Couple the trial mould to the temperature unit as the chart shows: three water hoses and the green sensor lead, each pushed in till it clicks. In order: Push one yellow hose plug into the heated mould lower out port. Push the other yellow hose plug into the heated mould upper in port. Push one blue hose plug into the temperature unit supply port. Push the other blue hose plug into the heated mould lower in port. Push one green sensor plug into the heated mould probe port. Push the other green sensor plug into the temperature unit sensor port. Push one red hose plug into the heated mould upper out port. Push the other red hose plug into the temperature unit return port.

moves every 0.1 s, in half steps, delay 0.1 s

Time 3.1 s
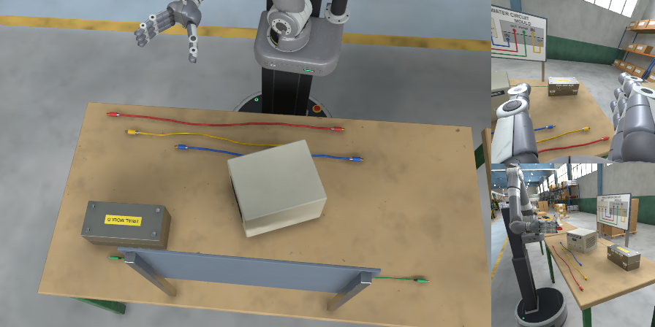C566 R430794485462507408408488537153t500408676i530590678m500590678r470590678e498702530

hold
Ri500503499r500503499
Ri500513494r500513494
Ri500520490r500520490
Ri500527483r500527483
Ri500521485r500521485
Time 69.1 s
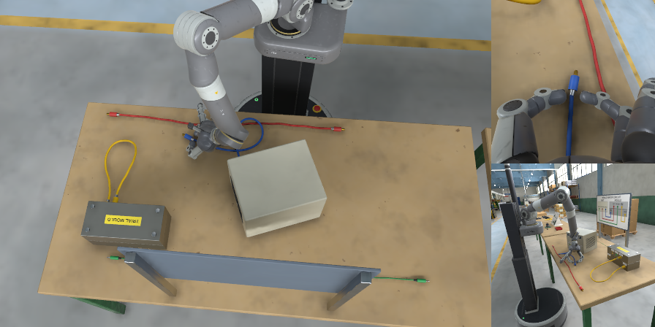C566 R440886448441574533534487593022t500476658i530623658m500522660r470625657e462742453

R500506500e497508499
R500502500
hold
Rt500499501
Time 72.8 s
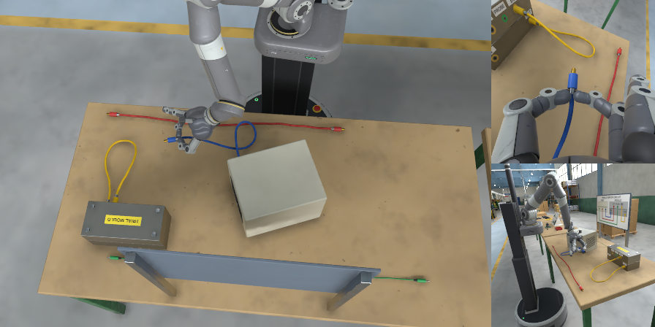C566 R431856432429569489471486595003t500484658i530609669m500510661r470599674e467715471

R484498468500462500500e476498537
R482500469500464500500t500514491i500499500m500477485r500499500
R484502468500464500500
R484502465500462500500t500515491i500497502m500476484r500498501
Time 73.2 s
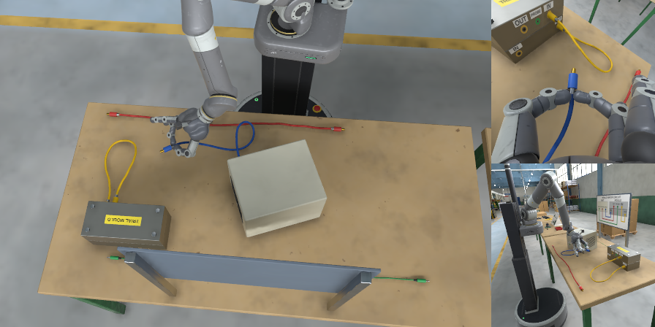C566 R427856425434569470446485583003t500484658i530609669m500510661r470598674e462715478

R484500465499462498500t500516490i500493504m500475483r500498501
R484500468500464500500
R483502466500464500500
R484504465502462499500i500496502r500498501
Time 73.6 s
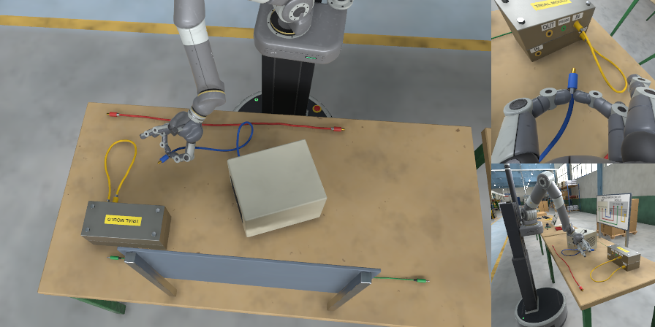C566 R424856417445569454425484565003t500484659i530602673m500510661r470596675e458716484

R484504465502462499500i500496502
R485510467503464501500
R484516465504464500500i500497501
R485526462503464498500
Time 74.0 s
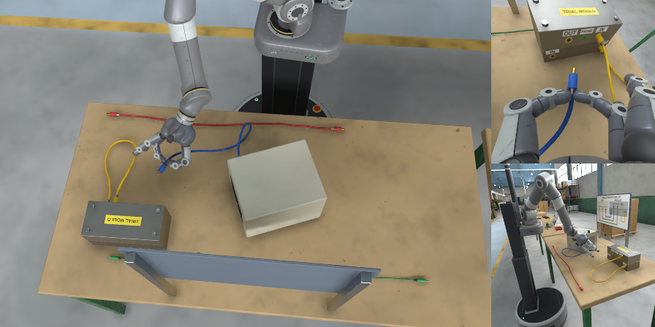C566 R421859409459571442411482541003t500484659i530598675m500510661r470595676e454720489

R486538464503464498500i500497501
R487550466503464498500
R488556463505466497500
R489558465505474497500
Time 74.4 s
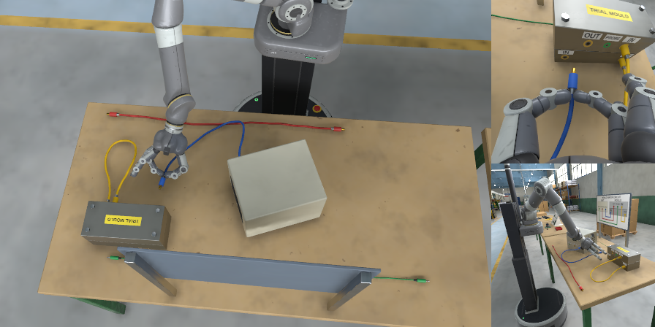C566 R419869400477574437403482515003t500484659i530596676m500510661r470595676e444733493

R491554464503480498500
R495546464502486499500
R497536467500490500500
R499524470500496500500
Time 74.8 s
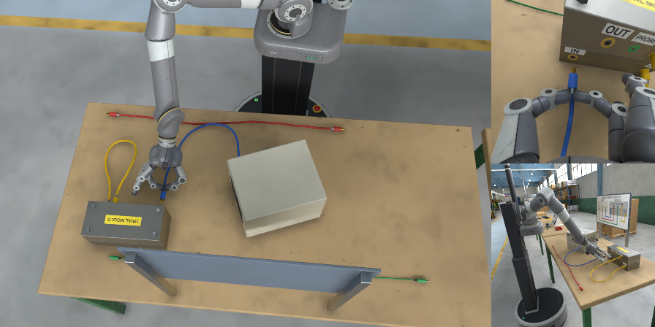C566 R418879393485575436402482502003t500484659i530595676m500510661r470595676e439746492

R499514478
R500508484
R499506491t500513492i500498501m500479486r500499501
R498502497t500510495i500496502m500484491r500496502
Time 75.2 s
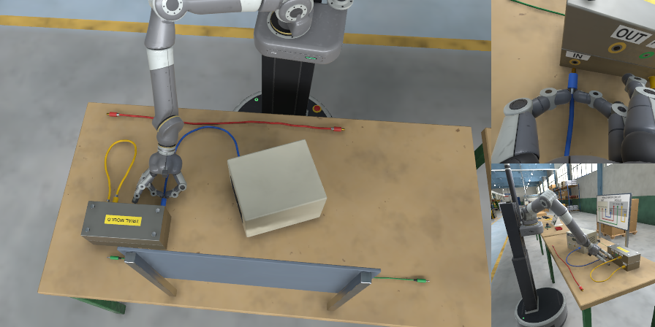C566 R417882389485575436402483502003t500484659i530595676m500510661r470594676e439749489

R499500498t500508495i500497501m500487492r500498501
Ri500499500
Ri500501499r500501499
hold
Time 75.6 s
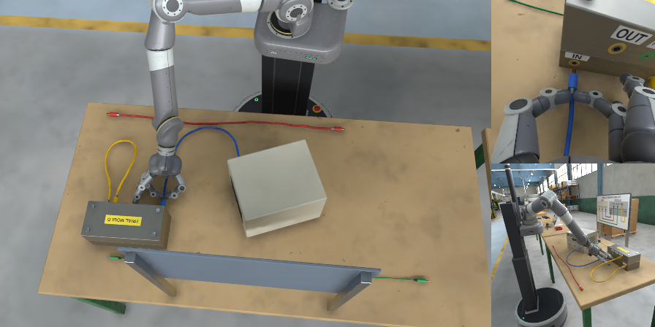C566 R417882389485575436402482503003t500484659i530593677m500510661r470592677e439749489

hold
R502500499
R501500497496498500500
R501500495491498501500
R500500496488500500500t500509495i500501500m500485492r500501500
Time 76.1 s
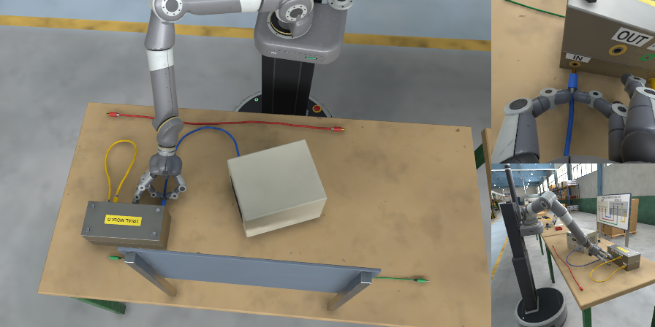C566 R417882388485573433402482502003t500484659i530593676m500510661r470593676e438751491

R501498490490498499500m500486492
R501500490495498499500
R498498489m500487492
R499500491
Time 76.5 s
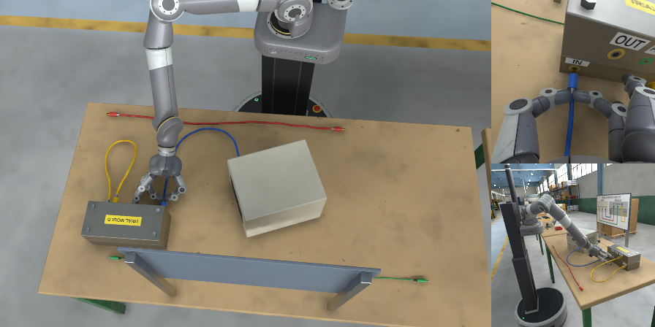C566 R417882386486570430401483502003t500484659i530595676m500510661r470594676e436755494

R500498488498502501500m500485492
R500498484t500511494m500483490
R501498481498502501500t500512493m500481488
R501498478498504501500t500513492m500479486
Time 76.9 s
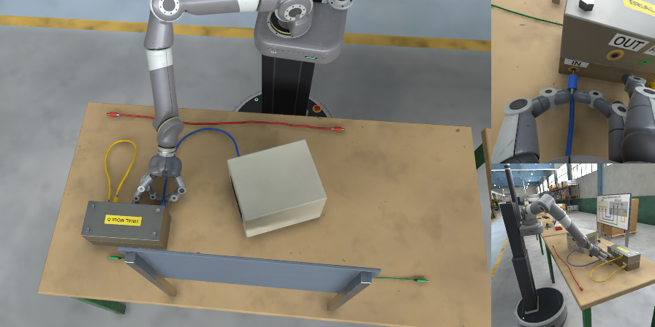C566 R417881385485569430402483504003t500484659i530595676m500510661r470594676e436755493

R500498477498506501500t500515491m500477485
R500498472498506501500t500516490m500475483
R501498469498506501500
R500498465498504501500
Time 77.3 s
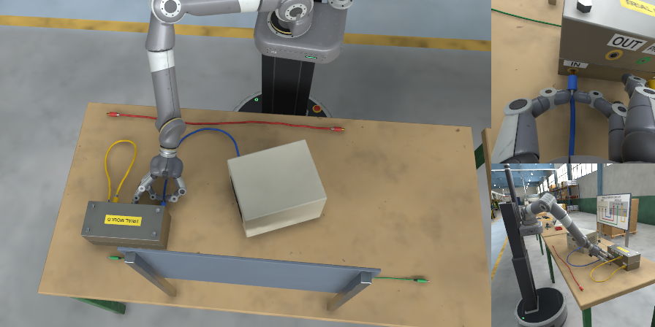C566 R417881385482569430402483509003t500485658i530595676m500511661r470594676e437753490

R499498463
R500502496500500500500
hold
hold
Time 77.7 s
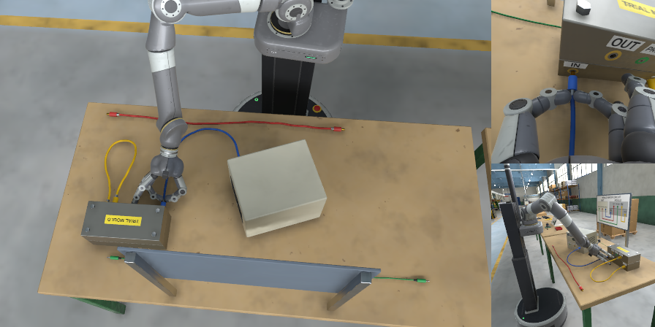C566 R418882385482570430402483509003t500485658i530595676m500511661r470594676e437753490

hold
R498500492
hold
hold
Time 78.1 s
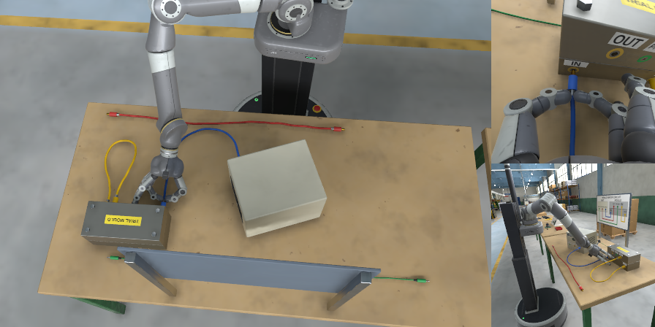C566 R418882385482569430402483509003t500485658i530595676m500511661r470594676e437753490

R498498497498502501500
R500498500
R499500505
R500500512
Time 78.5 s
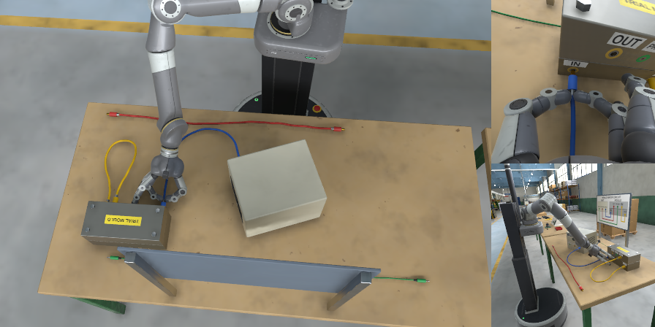C566 R417882386481569430402483510003t500485658i530595676m500511662r470594676e437753491

R501500513t500513493i500499501m500479486r500499500
R501498509t500509495i500496501m500484490r500497501
Rt500508496i500498501m500486492r500498501
Rr500501500
